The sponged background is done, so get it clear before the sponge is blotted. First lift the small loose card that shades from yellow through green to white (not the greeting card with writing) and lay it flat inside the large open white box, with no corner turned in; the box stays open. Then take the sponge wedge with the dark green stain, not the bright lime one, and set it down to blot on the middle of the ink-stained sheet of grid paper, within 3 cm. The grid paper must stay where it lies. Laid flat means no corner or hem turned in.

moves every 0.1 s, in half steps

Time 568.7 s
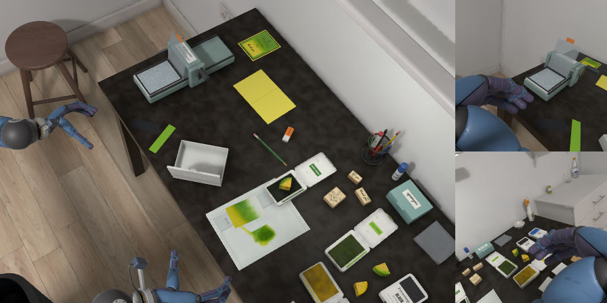C561 R488782332537555575588506452116t515473639i523611642m506611642r489611637e487791195 L399836457578563501509491401116t515527639i523389642m506389642r489389637e256855468

R498498498 L498496498
Ri499500500m500498500
Ri497500500m499475498r500488501
Ri495500500m499442479r499450491
Ri494500500m500434453r500428464
Ri495500500m501456451r502441437
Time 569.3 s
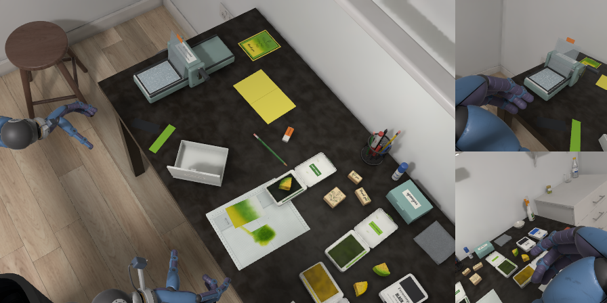C561 R488782332537556575588506452099t515473639i519611642m505563629r489573633e487791196 L399836457578563501509491401116t515527639i523389642m506389642r489389637e256855468

Rm502484465r502474447
hold
Rm500499492r501500493
Rr500500498
Li499500500m500502500
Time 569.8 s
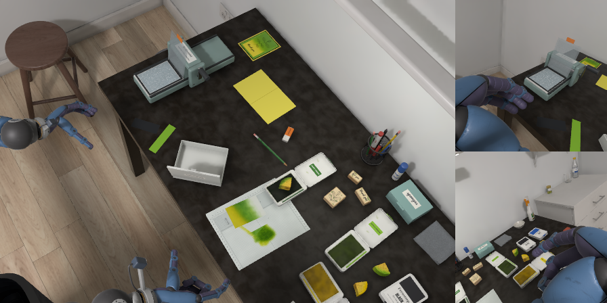C561 R488782332537556575588506452085t515473639i515611642m506534581r491531571e487791196 L399836457578563501509491401116t515527639i523389642m506389642r489389637e256855468

Li497500500m499521499r500512501
Li495500500m499554482r499550491
Li494500500m500566458r500572464
Li495500500m501547444r502559437
Lm502520461r502526447
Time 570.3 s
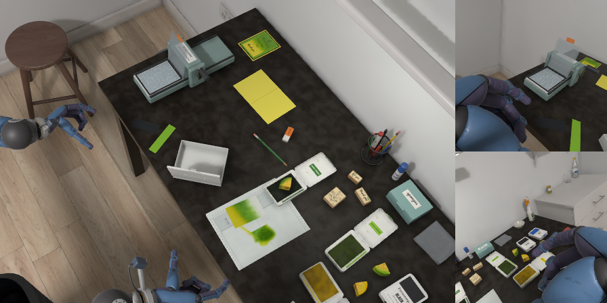C561 R488782332537556575588506452084t515473639i515611642m506534580r491531571e487791196 L399836457578563501509491401087t515527639i516389642m506461599r490464598e256855468

hold
Lm500501495r501500493
Rt500501500 Lt500499500i500501500r500500498
R507506507500496496500t500504501i500496500 L511498487504502500500t500496501i500504500
R518522524499490492500t500507502i500493500 L533500469508504501500t500493502i500507500
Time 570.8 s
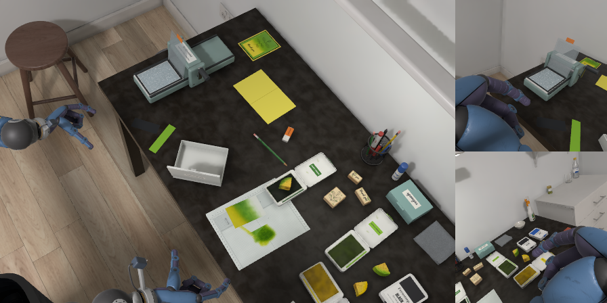C561 R488782333536555575588505453083t515474639i515610642m506534580r491531571e487792195 L400836456578563501509492401083t515526639i515391642m506466581r491469571e257856468

R530542539495484487500t500509502i500490500 L555502451514508503500t500490502i500509500
R539556552494478481500t500510502i500490500 L573502437520512504500t500490502i500510500
R542560558494476477500t500509503i500490500 L580502428524514504500t500491503i500510500
R540560558494474475500t500510501i500490500 L582502424525514507500t500489501i500510500e642542504
R539556556492472475500t500511500i500490500e506536503 L584502424527514507500t500489499i500511500e637530500
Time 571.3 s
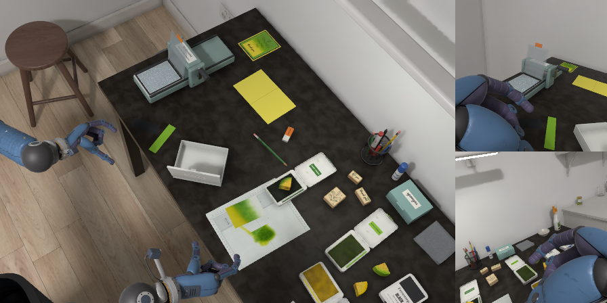C561 R497795346532554578594490469062t515488643i515595642m506534580r491531571e490801198 L416838443576565505500507400061t515511644i515405642m506466581r491469571e289869471

R539554554492470475500t500511498i500490500e506534501 L584502422528516505500t500491499i500511500e629524493
R537552554494470475500t500506499i500489500e506536505 L584504422528518505500t500498499i500511500e622518486
R537554554494472475500t500502500i500495500e507538507 L584506424529518507500t500495498i500510500e614512485
R535552552494472475500t500503497i500496500 L586506428531518507500t500494499i500510500e608506483
R535550552494472475500t500505499 L585508430531518507500t500493501i500510500e600502480
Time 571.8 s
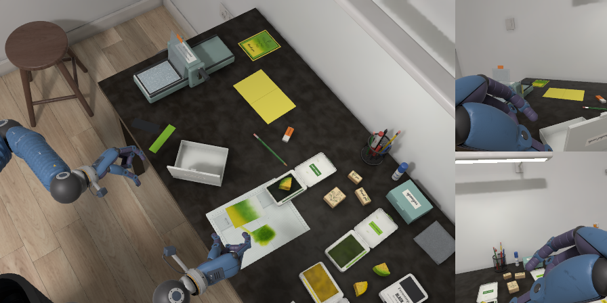C561 R508812362522554581594466497044t515499643i515580642m506534580r491531571e491809199 L442840422572569512482535408040t515501643i515424642m506466580r491469571e322872469

R535548552492472475500 L587510432531518507500t500492501i500511500e593498479
R533546552492472475500t500503501i500497500 L591512437529520507500t500490501i500505500e585494478
R529540547494474477500t500509502i501490499m500500498r500501497e510536521 L585516450528518505500t499489501i500505500e568496481
R524536541496478481500t500502500i500501500m500500501r501500500e510562523 L574518463524516504500t499489501i500503500e550498485
R521530536496480483500m500500501r500500501e509582527 L563516472520514504500t499499500i500502500e540496486
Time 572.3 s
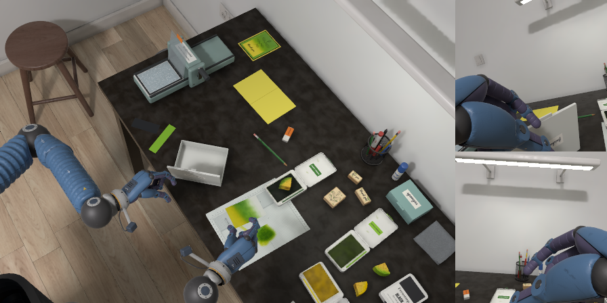C561 R516824375514556582583448521033t516506644i516573642m506535579r491532569e493818204 L465845408569569520466556424023t516488644i515436642m506465580r491469571e344870464

R522532538496480481500e507588531 L569518477522514504500t499497500i500505499m501501498r500499497e540494486
R530540545494476479500e506578537 L585530478526516505500i500501500m500501500r501500500e542494484
R533546550494474477500e506566541 L596538485528516505500t499495500r500500501e542492484
R535546554494472475500e507554547 L599542496528518505500t499495500m500501501e538490486
R533548554494472475500e509542551 L598546504527518507500t499495500e531492487
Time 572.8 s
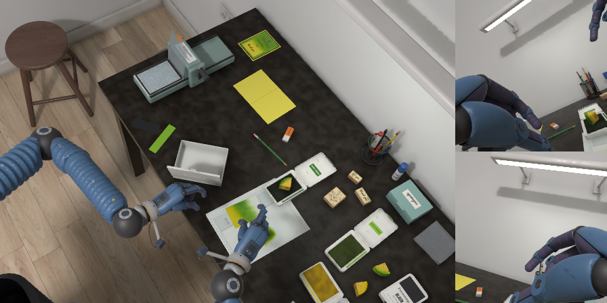C561 R524836387506559581565436541038t515504643i515579642m506535580r491532571e495836213 L488853403569568527453569445020t516485644i515437642m506464580r491468571e355867460

R533548556492472475500e511524555 L595550512527516507500t499495500e531494487
R532550558492472475500e514502560 L591552515526516505500i500504499m500502499r500500498e529494487
R534552560492472477500e518476566 L589556519522514504500t499499500i499500500m500502500r501500500e530500485
R534554562492472477500e521444576 L580554520518512504500t499499500i500501500e528502483
R534556564492474475500e521416591 L568554519514510501500t499498500i500498500r500500501e526508480
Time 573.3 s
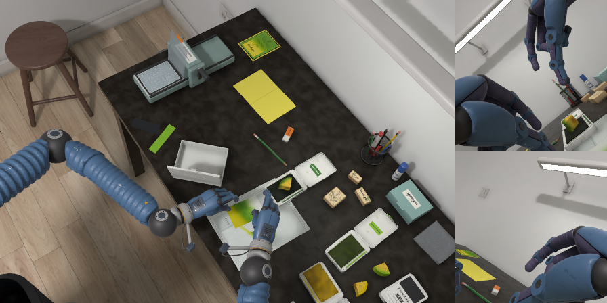C561 R532852402498563577537429560038t515504643i515579642m506535580r491532571e499832228 L513868407568565533443576468017t516483644i515438642m506465580r492468570e364865456

R534558566494474475500 L554550519508506501500t499497500i500499500e520514482
R530564565492474477500 L540548518e516520481
R524564563492480481500 L529538515e512520483
R514558558495488487500e500494602 L517530512e505516486
R507552551497494494500e496512582 L507516507
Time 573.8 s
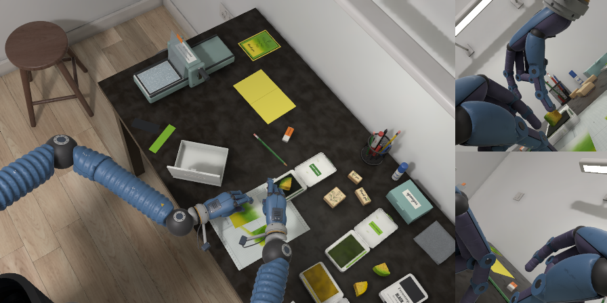C561 R540869419495568574511427568038t515504643i515579642m506535580r491532571e501818254 L523880411569565533442576472016t516482644i515437642m506465580r491468571e367869452

R500542542e495526566 L502504504
R495536534e495532550
R493524525e496528540
R492518515e497522530
Re498514518
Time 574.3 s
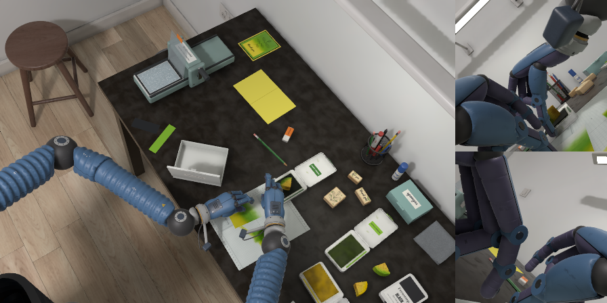C561 R540879427495568573510428568038t515504643i515579642m506535580r491532571e500823264 L524882412569565533442576472016t516482644i515437642m506465580r491468571e367869452

hold
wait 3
R498496500
R498494500 L498494500
R496492500 L498492500
L496492500
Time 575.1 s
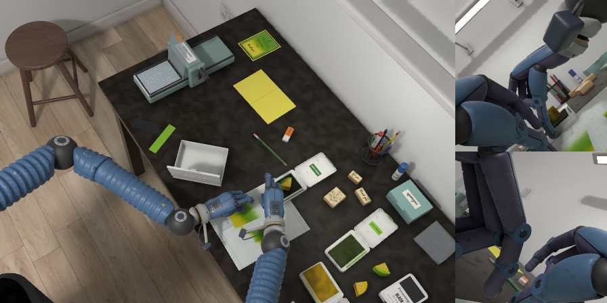C561 R540878427495568573510428568038t515504643i515579642m506535580r491532571e500823264 L524881412569565533442576472016t516482644i515437642m506465580r491468571e367869452

hold
L498496500
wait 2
R500500500 L498498500
R500504500 L500500500
R500508500 L502504498500502500500
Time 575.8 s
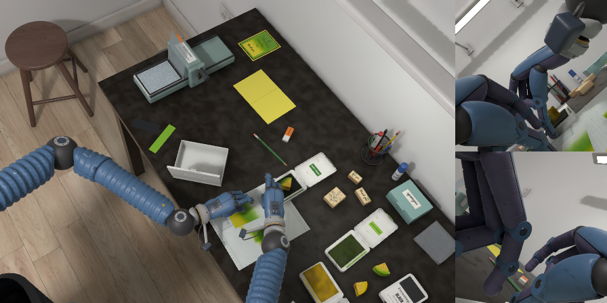C561 R540879427495568573510428568038t515504643i515579642m506535580r491532571e500823264 L524881412569565533442576472016t516482644i515437642m506465580r491468571e367869452

R500508500 L502506498
R500508498 L500506500
R500508498 L500506500
R498508500 L498508500
R496496500t499499500 L498494500
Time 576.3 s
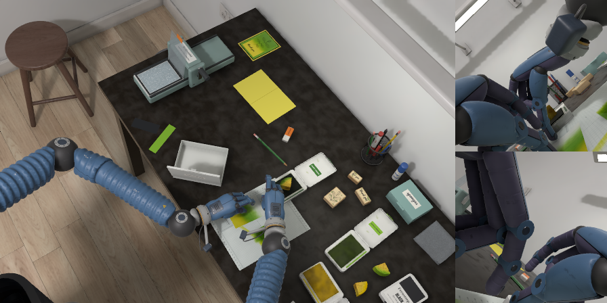C561 R540881427495568573510428568037t516505644i515579642m506535580r491532571e500825264 L524883411569564533442576472015t516481645i515437642m506465580r491468571e367871451

R498494502 Lt499499500
L500494502
Lt499499500
hold
hold
R498498500 L498498500
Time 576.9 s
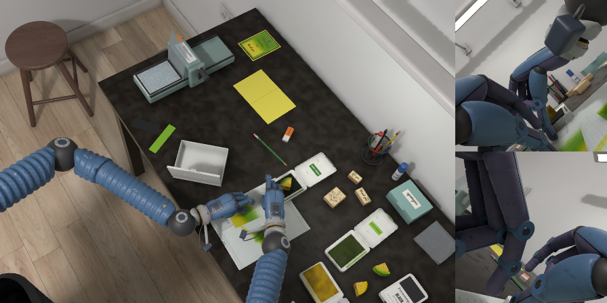C561 R540881427495568573510428568038t515504644i515579642m506535580r491532571e500824264 L525883411569565533442576472015t516481645i515437642m506465580r491468571e367871451

R498500500t499499499 L498500500
L498500500
R498500500
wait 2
Rt498497499 Lt498500500
L498500502
L490500497
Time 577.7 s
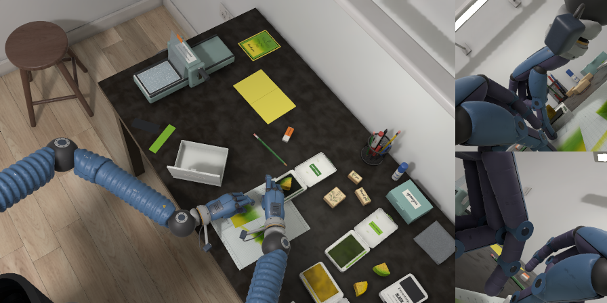C561 R540881427495568573510428569037t515505643i515579642m506535580r491532571e500825264 L524883411569565532442576472014t516480645i515437642m506465580r491468571e367871451

L477500488
Rt498496499 L460498476t498501499
L445498464t498503499
L436498457
L430500455t498503499
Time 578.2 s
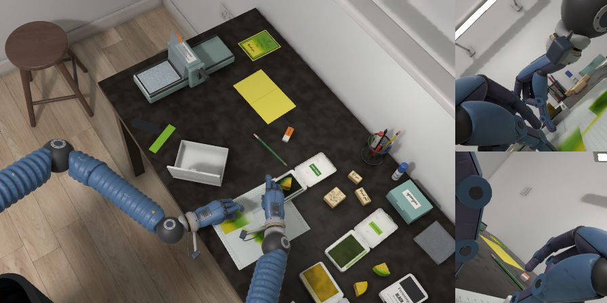C561 R540881427495568573510428569038t515504643i515579642m506535580r491532571e500824264 L514884405569564533442576472012t515478645i515437642m506465580r491468571e362875452

Rt498496499 L428500455t498504499
L430500455
L434500457t498505499
L438500460t498505499
L447500467t498506499
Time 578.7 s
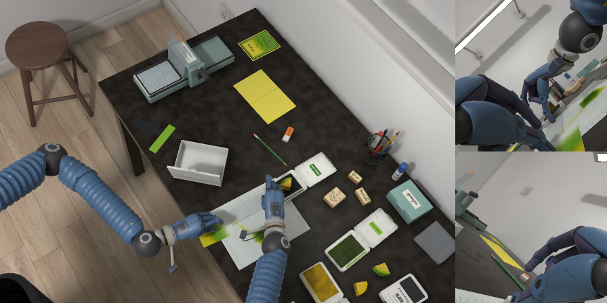C561 R540881427495568573510428568038t515504643i515579642m506535580r491532571e500825264 L497884393569564532442576472012t515478644i515437642m506465580r491468571e355882452

Rt498496499 L458500474t498506499
L472500483t498507499
hold
L494500495t498508499
hold
Rt498495499 Lt498508499
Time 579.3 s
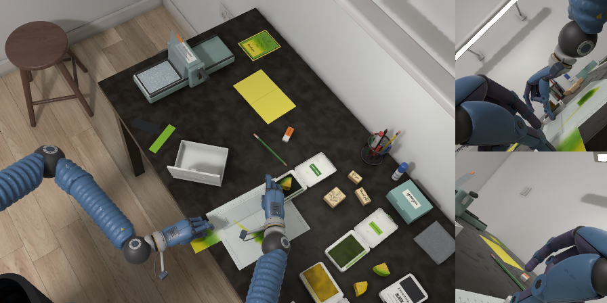C561 R540881427495568573510428568038t515504643i515579642m506535580r491532571e500825265 L491884390569564533442577472012t515478644i515437642m506465580r491468571e353885452

L496496500500500498500t498509499
L487486493505500492500
L475480485507498487500
L460486476510498479500t499503499e483522492
L447496471513496475500t500497500e473530491
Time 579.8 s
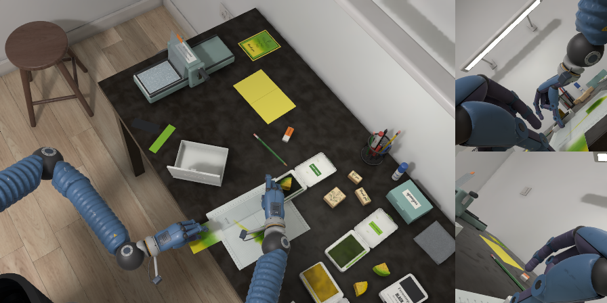C561 R540881427495568573510428569038t515504644i515579642m506535580r491532571e500824265 L486881386575554537451584476017t515484644i515437642m506466580r491468571e350887451

Rt498495498 L441504468515496471500t500496500e469538489
L441508468515496471500e469540487
L443512468515496471500e469538485
L449518471513496473500e471534485
L466536481510498479500e475530485
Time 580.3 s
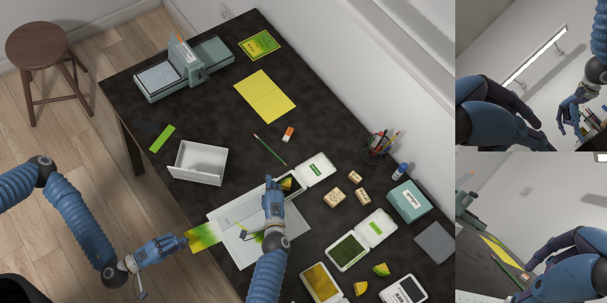C561 R540881427495568573510428568038t515503643i515579642m506535580r491532571e500824265 L472884378584529545474596486015t516481644i515437642m506465580r491468571e343896447

L486548495508498485500e483526486
L513544509e497514490
L532528517m500500501e509504493
L538512520e514496497
Rt499496499 L531502515500500500500e514494499
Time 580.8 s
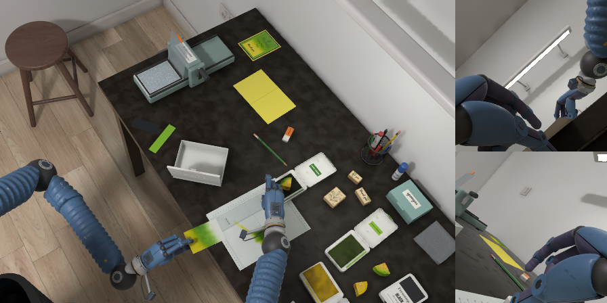C561 R540881427495568573510428569038t515503643i515579642m506535580r491532571e500824265 L478892382585524546479597489015t516481644i515437642m506465580r491468571e342899445

L517496510
Lt500499499
hold
Lt499499499i500502500
Lt499497499i500505500
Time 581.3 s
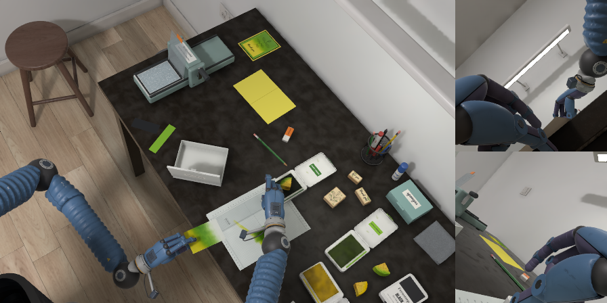C561 R540881427495568573510428569038t515503643i515579642m506535580r491532571e500824265 L479892382585524546479597489011t516477644i515437642m506465580r491468571e343899445

Lt499495499
Li500505500
Li500502499
Lt499495500i501506498m501501498r500500498
L498496500t498499500i499503500m501501500r500500499
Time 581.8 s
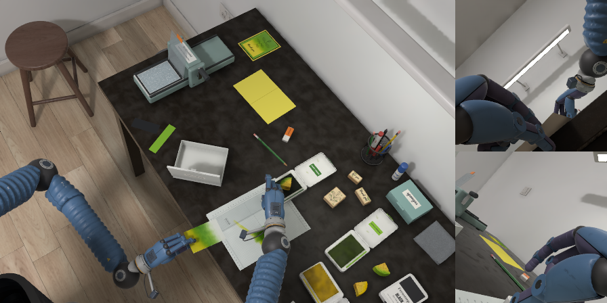C561 R540881427495568573510428569038t515503643i515579642m506535580r491532571e500824265 L479892382585524546479597489001t516471644i516444641m506465580r491468570e343899445

L498494500t498496500i499503501r500500501
L498492500t498496499i499503501r500500501
L498492500i500505500
L498490500t498496500i500506500
L498490500t498495500i500506500
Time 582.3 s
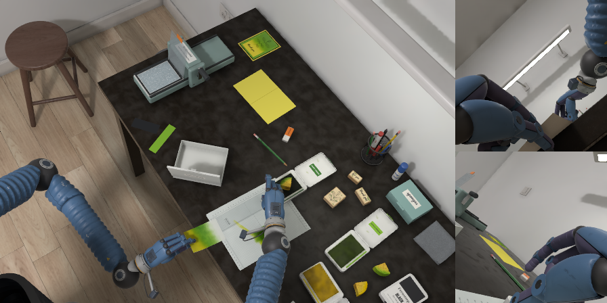C561 R540881427495568573510428569038t515503643i515579642m506535580r491532571e500824265 L479890382585524546479597489000t516468644i515450643m507465580r491468571e343898446

L498490500t499495499i500506499
L498490500t499497499i501506499
L498490500t499496499i501506499
L498490500t499495499i501506499
L500488500t498499500i500503499
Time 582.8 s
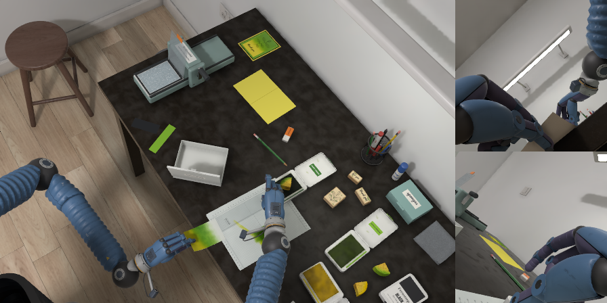C561 R540881427495568573510428568038t515504643i515579642m506535580r491532571e500824265 L479889382585524546479597489000t516467644i515454643m507465580r491468571e344898446

L500472500t499494500i501507497m500501499r500500499
L498454500t499489499i502511495m500500496r500500496e511484509
L498436500t499487499i502513494e515478512
L498426500m500500496r500500496e517476512
Rt499497498 L498428500m500500496r500499496e517478510
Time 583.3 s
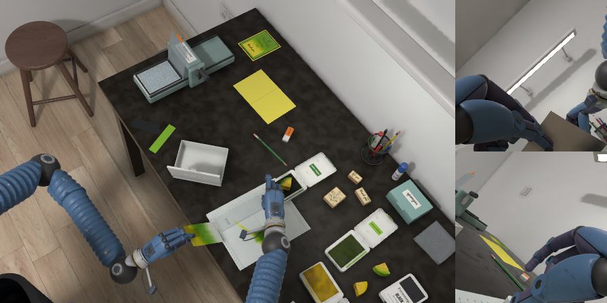C561 R540881427495568573510428569038t515503643i515579642m506535580r491532571e500824265 L479875382585524546479597489000t516467644i515455643m506464578r491468566e346894448

L498440498m500500496e515480508
L498464498m500500496r500499497
Rt499495498 L498484500r500499497
Lm500500496r500499497
Lr500499497
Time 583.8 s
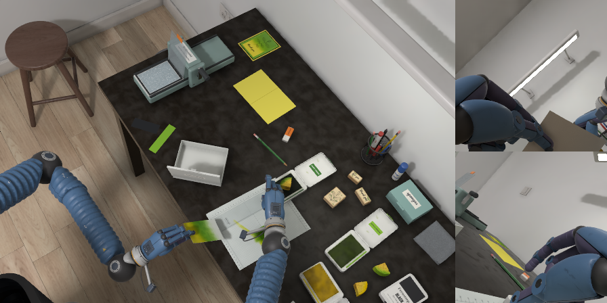C561 R540881427495568573510428569037t515505643i515579642m506535580r491532571e500824265 L479869382585524546478597489000t516467644i515455643m506463577r491467561e348891449

Rt499494498 Lr500499497
Lr500498498
R498498500502502500500 L498492500m500500496
R498488500501508506500 L498470500
R500480498503514512500t499494498 L498440500e515480508
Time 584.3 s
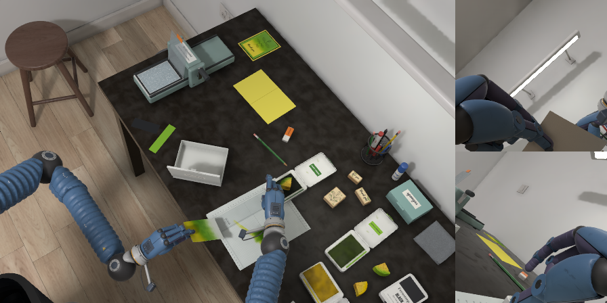C561 R541881427496568573513428568039t515503643i515579642m506535580r491532571e500826264 L479867382585524546479597489000t516467644i515455643m506463576r491464558e349891449

R500472500504522519500t499497499 L498412498e525466513
R502474498504526522500t500501500 L498394500m501500496e531458513
R500478498501528526500 L497386506e531454515
R500480500501528526500 L497386514500502500500e522448520
R502482498504528524500 L496392538500508502500m500500496e496436540
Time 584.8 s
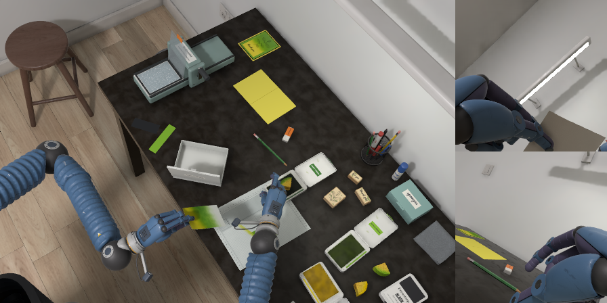C561 R541875427498566575545434560039t515503643i515579642m506535581r491532571e498843257 L479838384586525545478597489000t516467644i515455643m506463575r491464558e356879453

R506482497504528522500 L494400562499514506500e464424559
R508484497504528524500 L493422588499518510500e427422571
R508480499504528524500 L493444606499522510500e400424572
R508486499504528524500 L494470616497524512500e381430568
R508490499504528524500 L494486620497526514500e376438558
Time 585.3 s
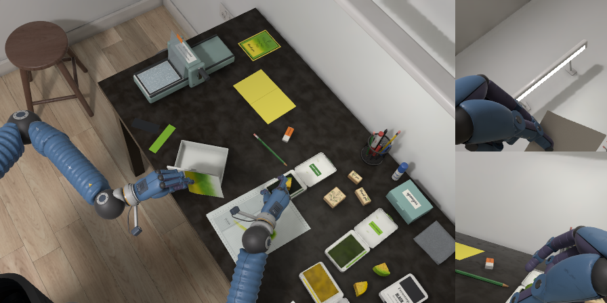C561 R544872426502565576570445546039t515503643i515579642m506535580r491532571e489871259 L478824405589532531468595492000t516467644i515455643m506463574r491464558e337859470

R510486497504530524500 L496490622499526514500m500500496e377438548
R510490497502530524500 L496496620499528514500e388442537
R510490499502528522500 L496496620499528514500e401444526
R512492497502528522500 L498504620497528514500e414450520
R512490497504528524500 L501514615497526514500
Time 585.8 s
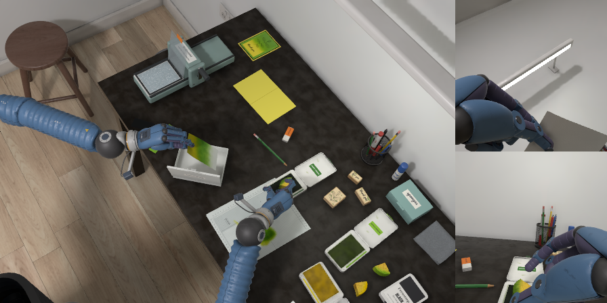C561 R548870425508565576591464521039t515503643i515579642m506535580r491532571e483881268 L477824439589545506455589500000t516467644i515455643m506462574r491464558e308843479

R513496495503528526500 L502536605499526514500
R515496495502528524500e494498536 L504564581499524512500t500487499
R517492496502528524500e510472523 L504588557499524512500
R517494496502528524500e516464520 L507606527499522512500
R517494494502528524500e512470523 L507606507499518510500m500500496
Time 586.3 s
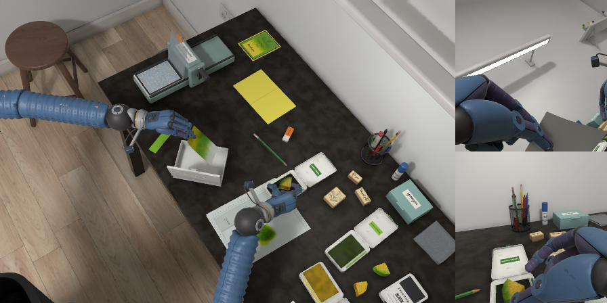C561 R553870425512565575599486496039t515503643i515579642m506535581r491532571e483879274 L478847455583554487446584510000t516467644i515455643m506462573r491464558e301843480

R517498494502528524500e505480533 L506610497
R519496494502526522500e505476531 L502606496
R511496495501516514500e504480520 L496600498
R502496496499506506500 L492586499
L486570501m501500496
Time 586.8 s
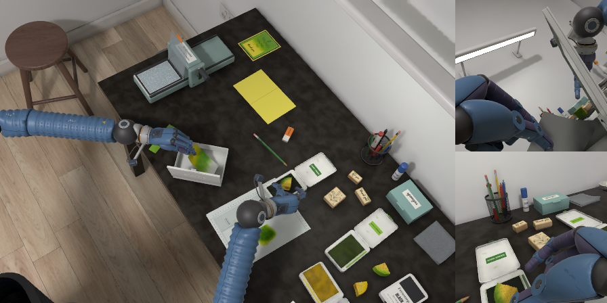C561 R556870424514566573598500481039t515503643i515579642m506535581r491532571e485874278 L477873455582556485445583511000t516467644i515455643m506462572r491464558e300863474

L482556502
L480540502
L484528500
L490514499
hold
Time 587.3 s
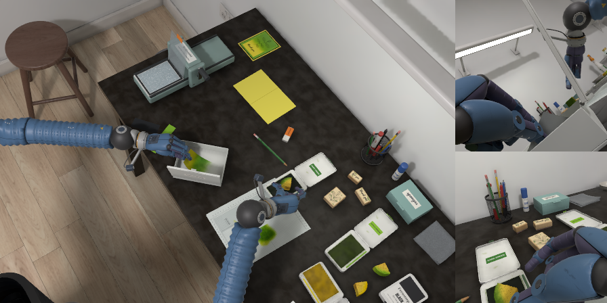C561 R556870424514567573598500482039t515503643i515579642m506535581r491532571e485874278 L473882456582556485445583511000t516467644i515455643m507462572r491464558e296872470

R500496498
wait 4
R500496496
hold
R500496496
hold
hold
hold
L498496498t499489499i502509495m500500498r500500501
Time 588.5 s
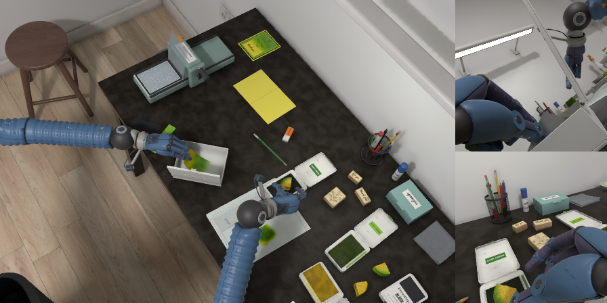C561 R556870424514567573598500482039t515503643i515579642m506535581r491532571e485874278 L473882456582556485445583511000t516467644i515455643m507462572r491464558e296872470

Lt499497500i501500497m500501501r500502505
L496496498t499505500i500491499m500503506r500504508
L494494499t499508501i500489500m500502504r500502507
L486484501t498509501i500489501m500501503r500501507
L476470504t498501500i500498501m500500503r500501505
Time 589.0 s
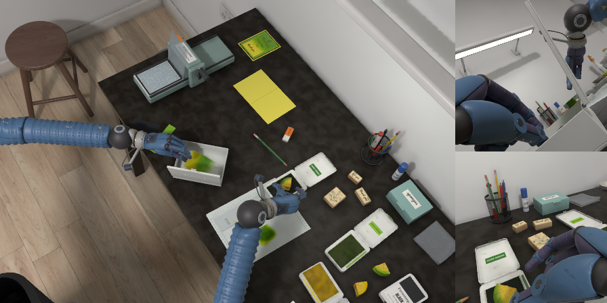C561 R556870424514567573598500482039t515503643i515579642m506535581r491532571e485874278 L471881456582556485445583511005t516474645i515442642m506465576r491468569e295871470

L465450505t498502500i500499500
L459432504t498505500i499496500m500500503
L453422507t498509500i499492500
L449420507t499511500i500490500
L451426507m500500503
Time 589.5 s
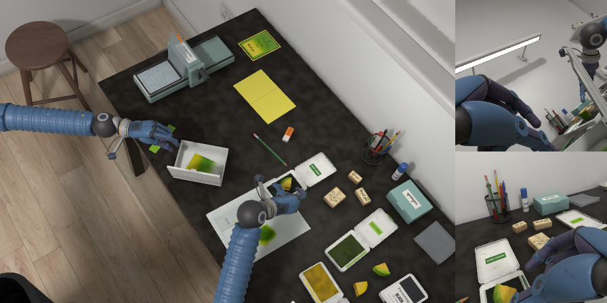C561 R556870424514567573598500482039t515503643i515579642m506535581r491532571e485874278 L460863458582556485445583511018t516482645i515433643m506466578r491469570e284857475

L455436508
L461446506
L470456503
L484472500
hold
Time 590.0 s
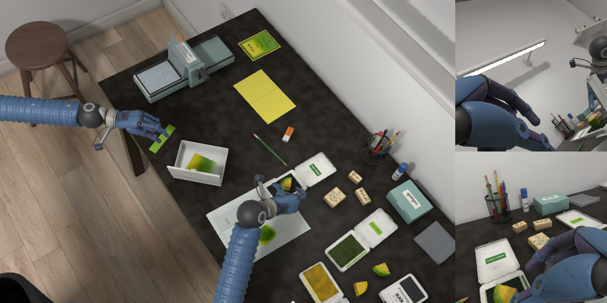C561 R556870424514567573598500482039t515503643i515579642m506535581r491532571e485874278 L452853460582556485445583511022t516485645i515431642m506466579r491469570e275846476

hold
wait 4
L500496496
hold
hold
hold
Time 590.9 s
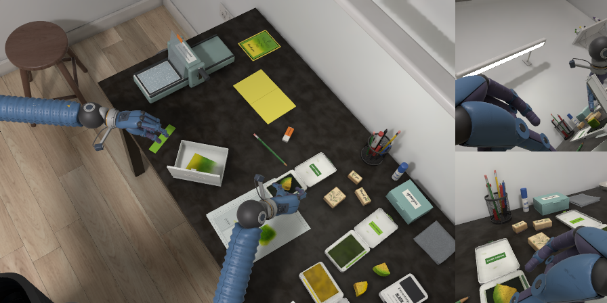C561 R556870424514567573598500482039t515503643i515579642m506535581r491532571e485874278 L452853460582556485445583511022t516485645i515431642m506466579r491469570e275846476

L498492496502502504500
L494488495501500508500
L494484497503500510500
L492486499503500512500
L494486499503500512500
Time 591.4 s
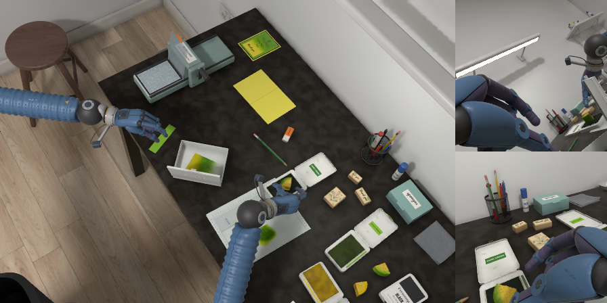C561 R556870424514567573598500482039t515503643i515579642m506535581r491532571e485874278 L451852459578561485440579512022t516485645i515431642m506466579r491469570e275834478

L494488499503500510500
L492488499503500510500e506448505
L494488499503500512500e506444505
L494486497503500512500e512444503
L496488498503500512500e510442503
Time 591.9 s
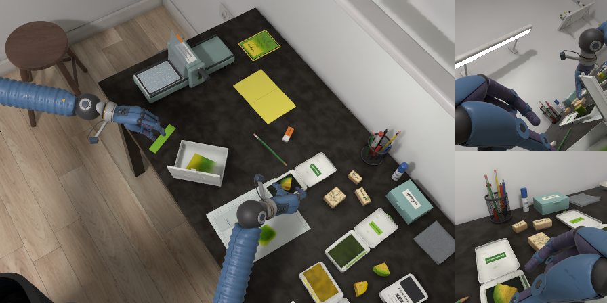C561 R556870424514567573598500482039t515503643i515579642m506535581r491532571e485874278 L449850460570570487432572514022t516485645i515431642m506466579r491469570e275819479

L496486498501500510500e514442501
L494488499503500510500e512440501
L494484497503500510500e512442497
L494490497503500512500e512446497
L496484498503500512500
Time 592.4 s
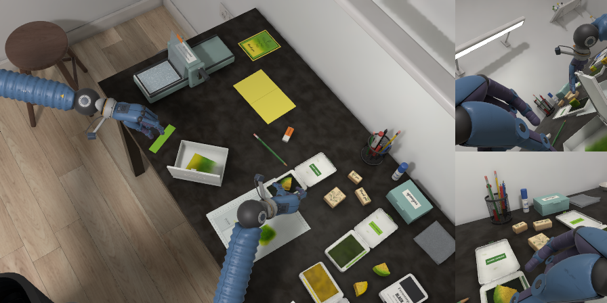C561 R556869424514566573598500482039t515503643i515579642m506535581r491532571e485874278 L448848460564576488425565515022t516485645i515431642m506466579r491469570e277803478

L492488497502500516500
L492482499504500519500
L490478499504500519500
L490482499505500515500
L494490499
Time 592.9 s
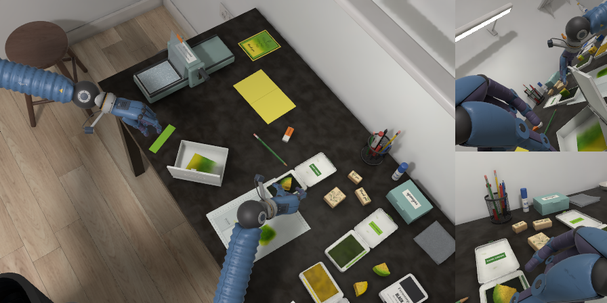C561 R556870424514567573598500482039t515503643i515579642m506535581r491532571e485874278 L445845461553584490417554516022t516485645i515431642m506466579r491469570e280782475

hold
hold
hold
R501512508e503490506
R502530518e507480509 L498494496
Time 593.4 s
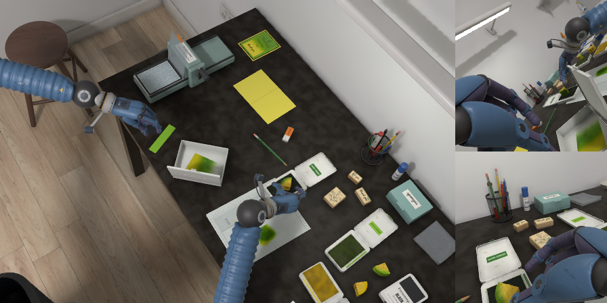C561 R556872425514567573598500482039t515503643i515579642m506535581r491532571e485873278 L445845461552585490417553516022t516485645i515431642m506466579r491469570e280781474

R504540524e507476513
R504538524t500502500i500498500e505478515
R502530520t500505501i500495500e504482517
R501524512t500505501i500495500e503488514
R501512506t500502501i500498500r500500499e499492512
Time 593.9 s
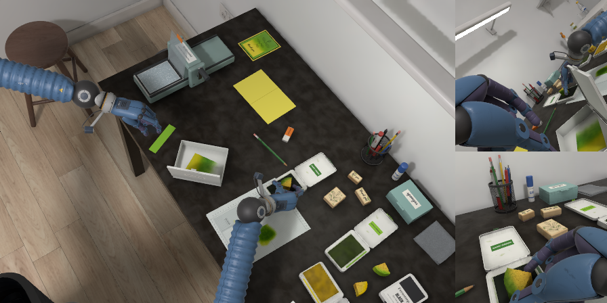C561 R557882431514567573598500482032t516507644i515574642m506535580r491532571e487868280 L445846461552585490417553516022t516485645i515431642m506466579r491469570e280781474

R500500500t499504500i500497499m501499497r500500497
Rt499502500i500499500m500499500r501500500
Rt499501500i500497500m500499500
Rt499503501i500496500m500499498r500500498 L500496498
Rt499503500i500498500m500499501r499500500
